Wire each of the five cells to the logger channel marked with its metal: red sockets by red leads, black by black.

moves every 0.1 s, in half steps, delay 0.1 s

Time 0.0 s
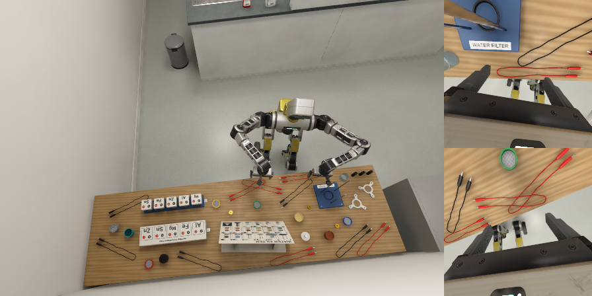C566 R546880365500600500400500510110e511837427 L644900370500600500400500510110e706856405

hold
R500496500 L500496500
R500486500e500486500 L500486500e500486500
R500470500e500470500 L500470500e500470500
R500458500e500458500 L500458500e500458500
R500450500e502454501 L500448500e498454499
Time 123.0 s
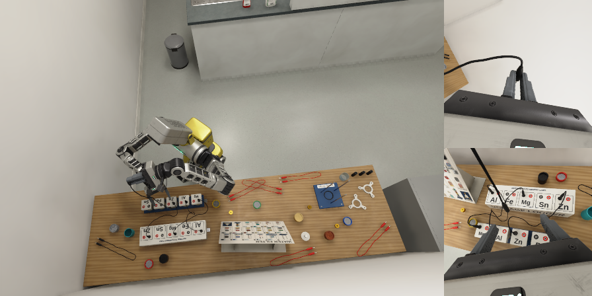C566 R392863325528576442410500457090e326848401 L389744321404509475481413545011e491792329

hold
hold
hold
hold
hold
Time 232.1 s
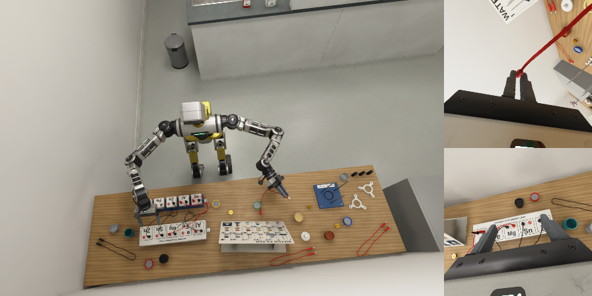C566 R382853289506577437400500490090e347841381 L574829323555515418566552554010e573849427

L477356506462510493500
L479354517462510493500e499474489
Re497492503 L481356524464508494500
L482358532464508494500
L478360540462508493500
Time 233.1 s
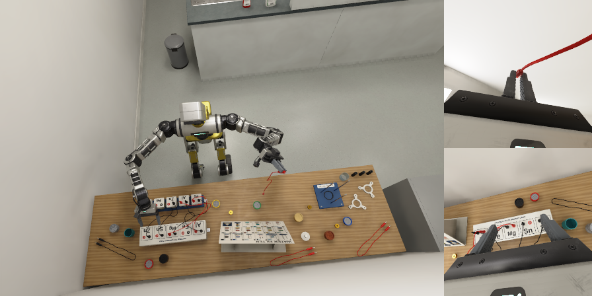C566 R382853289506577437400500490090e347839382 L553757335533455417578563497010e568837415

L381412518473532492500
L380418526475532493500
L382420533476530491500
L384424542476528491500
L392432544477526492500
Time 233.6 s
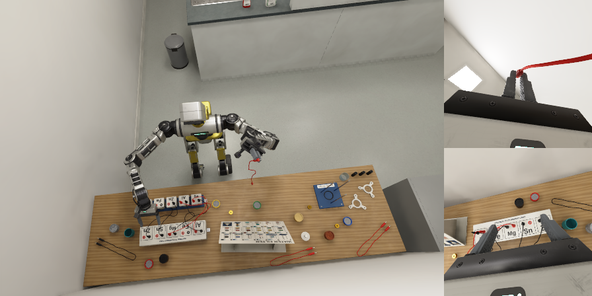C566 R382853289506577437400500490090e347839382 L522735343507435424576553462010e558829403

L414448538483522493500
L440464527489516495500
L469482514494508498500
hold
hold
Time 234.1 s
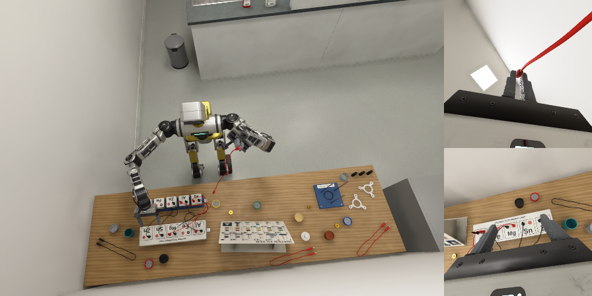C566 R382853289506577437400500490090e347839382 L508727350496428431572546448010e552824399

hold
hold
hold
hold
hold
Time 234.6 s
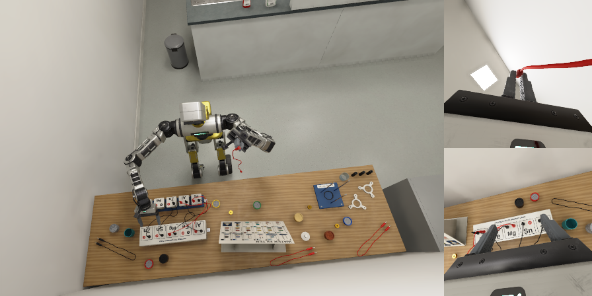C566 R382853289506577437400500490090e347839382 L508727350496428431572546448010e552824399

hold
hold
B503500500
B514500500
L501502496 B529500499
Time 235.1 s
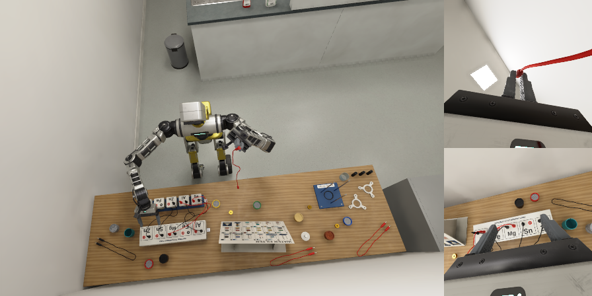C566 R382852287506577436400500490090e347839380 L509726349496428431572546448010e552824397

B539500499
B540500499
B529500500
B513500498
B501500488
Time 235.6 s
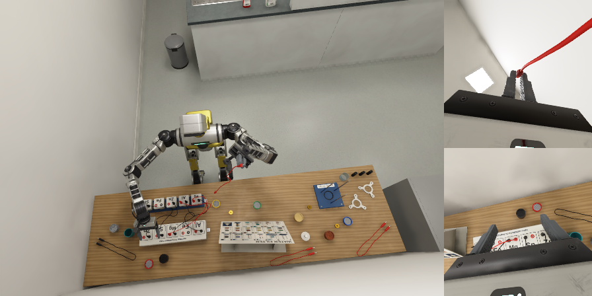C566 R383853270506577437400500491090e348839364 L510727330496428430572546448010e554824380

B498500471
R496500501 B498500454
R494502498 L495502495 B500500443
L496500499 B500500439
B500500443
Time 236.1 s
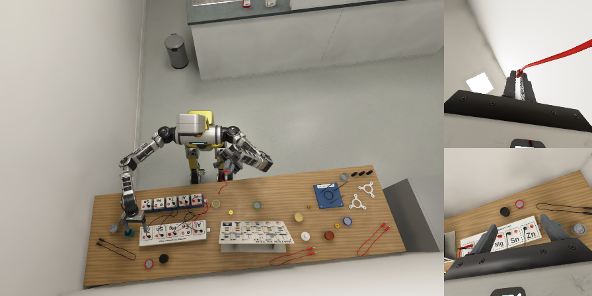C566 R355853285495577436400500507090e336840382 L491727323484428432562546437010e542824364

B500500454
B501500472
hold
R505502497 L506500500
hold
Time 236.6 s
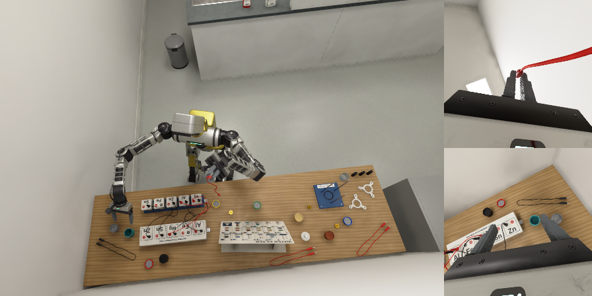C566 R342853293490577437401500516090e332840392 L480727319478428434556546432010e535824356

hold
L498500501
hold
hold
hold
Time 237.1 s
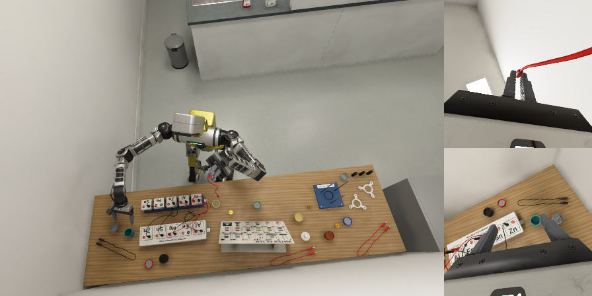C566 R342853293490577437401500516090e332840392 L480727319478428434557546432010e535824356

hold
hold
R504500499
R533502495500492500500
R588508490499478502500
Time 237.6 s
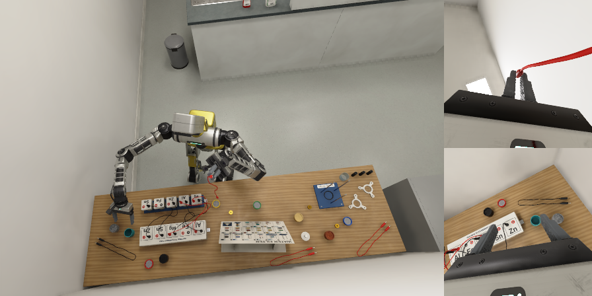C566 R344853293491577437401500514090e332840391 L480727319478428434557546432010e535824356

R657514488501462502500
R722520501501448502500
R767526526501436502500e560516442
R790528561499428502500e573516440
R788528600500424500500e578516445
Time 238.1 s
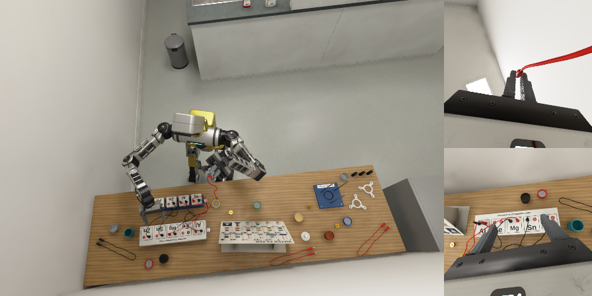C566 R403858297520577440406497466090e346843378 L480727319478428434556546432010e535824356

R764526631501424498500e581524450
R723520644501432496500e576522459
R673514638502442494500
R620510613501456496500
R567504571501474496500
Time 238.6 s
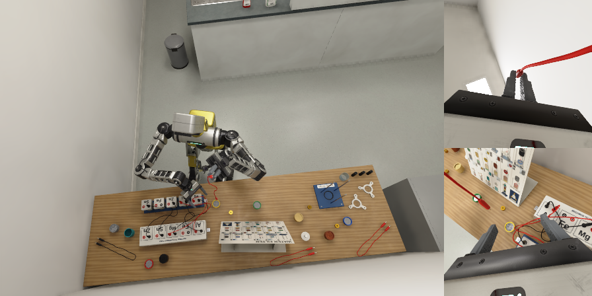C566 R457863330550577460439499421090e364848368 L480727319478428434557546432010e535824356

R527502530501488498500
hold
hold
hold
hold
hold
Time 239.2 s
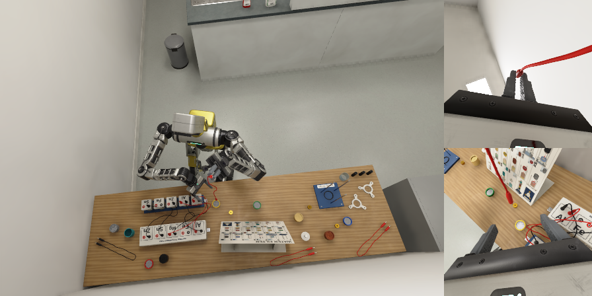C566 R460864334553576463443500418090e365848368 L480727319478428434557546432010e535824356

hold
hold
hold
hold
hold
hold
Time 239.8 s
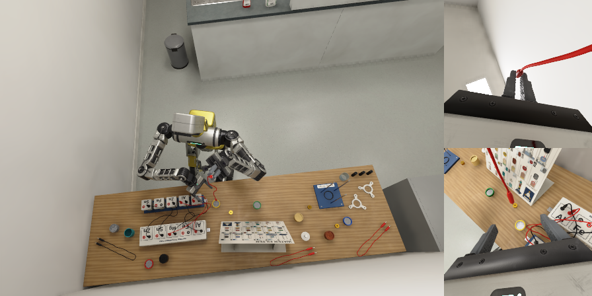C566 R460864334553576463443500418090e365848368 L480727319478428434557546432010e535824356

hold
hold
R519504491505500497470
R536508483507500496460
R543510479507500496460
R542508477503502497479
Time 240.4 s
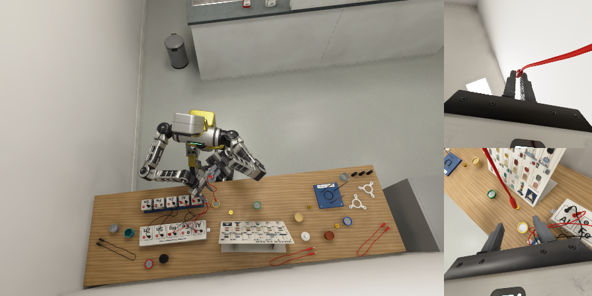C566 R466865331555577466443504418050e371849366 L480727319478428434557546432010e535824356

R540506478
R535504481501500498500
R532504482
R528504483
R518502488
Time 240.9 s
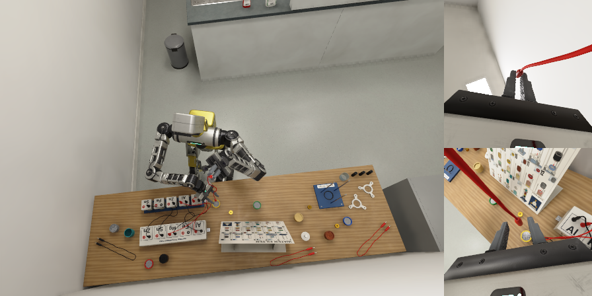C566 R475866326555576467443506418040e380849364 L480727319478428434557546432010e535824356

hold
hold
hold
hold
hold
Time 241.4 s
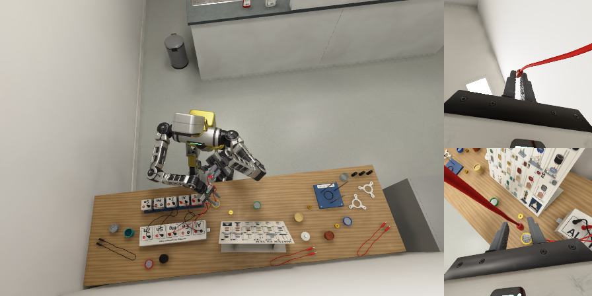C566 R476866325556576467443506418040e381849364 L480727319478428434557546432010e535824356

R497500497
R496500493500500500460
hold
R499500498
hold
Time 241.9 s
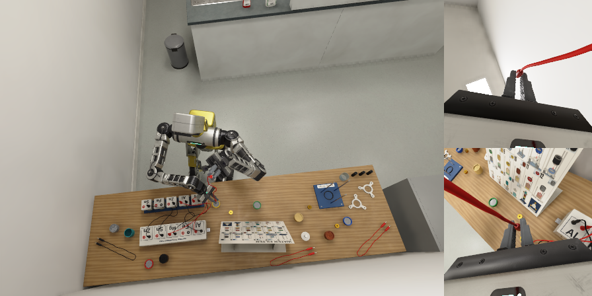C566 R475866324556576467443506418011e380849364 L480727319478428434557546432010e535824356

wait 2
R466498486500504500500 L473510486502502501500
R432498470500510500500 L442520471505506504500
R404496458500512500500 L419526456510510507500
R396496456499512502500 L418528452514514508500
R392496455499512502500 L424530452520518512500
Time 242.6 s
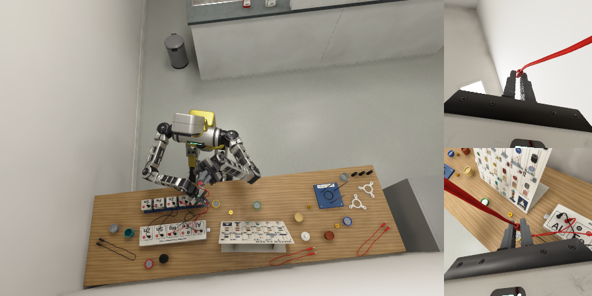C566 R457865317553576462437505423011e368850367 L466732312476432431550553431010e524825351

R390496454499514502500e433496525 L429532451523520515500
R388496454499514502500 L431534449528522518500
R390496454499514502500 L438536449532524519500
R390496454499514502500 L443540453533526522500
R390496454498514501500 L447546454537526525500
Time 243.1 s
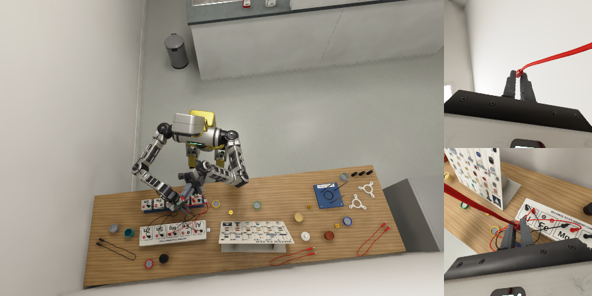C566 R428864305546577456428504431011e353850374 L448741299471447420525576440010e508827347

R390496454498514499500 L447548454540524526500
R390496454500514500500 L447544458542522527500
R390496454499514502500 L453542462544520529500
R390496454498514501500 L456540465545518531500
R390496454498514501500e482488512 L457540469545516531500
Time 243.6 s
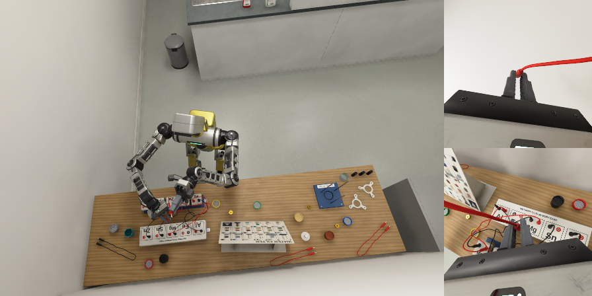C566 R399863293540576449420503440011e345850379 L435753287464472411493596473010e494828347

R388496454499514502500e487482511 L455542475544512529500
R390494454499514502500 L455548477544508529500
R390498454498514501500 L454556481544506529500
R394506455498514501500 L453564483540502528500
R402516458498514501500 L458574486539500525500
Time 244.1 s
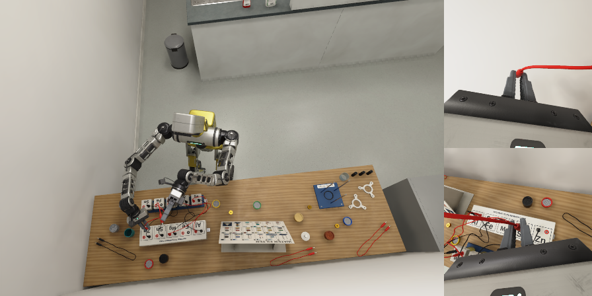C566 R369863281533576444413502451011e344846379 L422767282461499408466593513010e481827349

R417532464499512502500 L467590491537498523500
R432552470499508502500 L480606496533496522500
R454572479499506502500 L495618505528496518500
R474586489 L509626511527494516500
R491590495 L519626514523494515500
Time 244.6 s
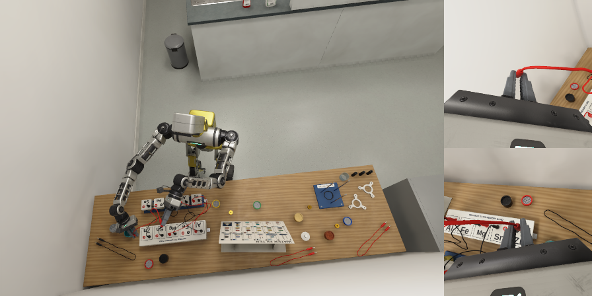C566 R353878275528576442410501457011e348850377 L418795282463518409449578537010e478844348

R498590499 L521620512518496511500
R500582500 L516604509510498507500
R500568500 L510580507507498504500
R500538500 L505544505504498501500
hold
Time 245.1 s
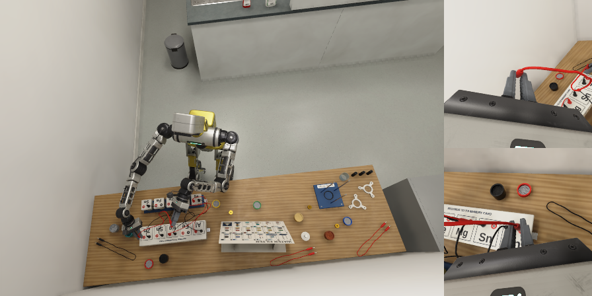C566 R353897275528576442410501457011e349859378 L422819284464525410443570542010e483863349

L500500500
R502500501
L500500500
hold
hold
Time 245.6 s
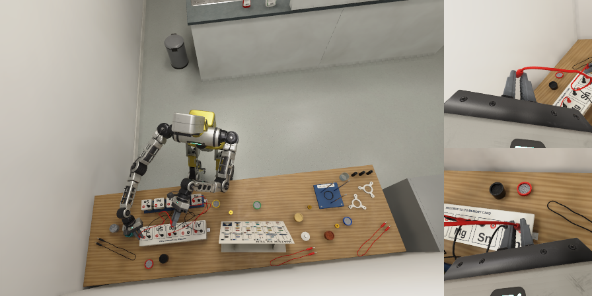C566 R353897275528576442410501457011e349859378 L422819284464525410443571542010e483863349

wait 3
R498512499
R498524499
R500528500502500501500
R499522502
R502516501
